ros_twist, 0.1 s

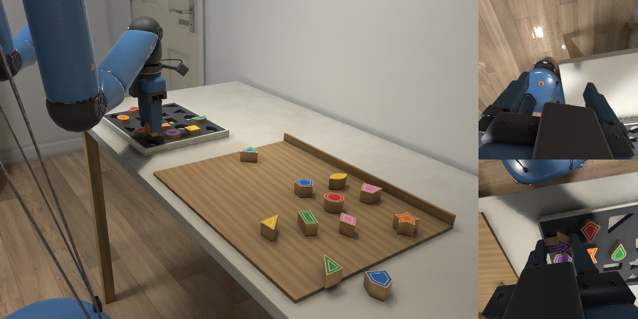R 365 -27 68, 0 0 -100, 13 99 0, 44. L 355 447 68, 0 0 -100, 87 -50 0, 94. Base. Camera -227 -974 462, 63 66 -41, 73 -68 2

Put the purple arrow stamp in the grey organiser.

right_twist: {linear: {x: -0.003, y: -0.003, z: -0.052}, angular: {x: 0.00, y: 0.00, z: -0.13}}
right_gripper: {position: 0.041}
left_twist: {linear: {x: 0.000, y: 0.000, z: 0.000}, angular: {x: 0.00, y: 0.00, z: 0.00}}
left_gripper: {position: 0.094}
cmd_vel: {linear: {x: 0.000, y: 0.000}, angular: {z: 0.00}}
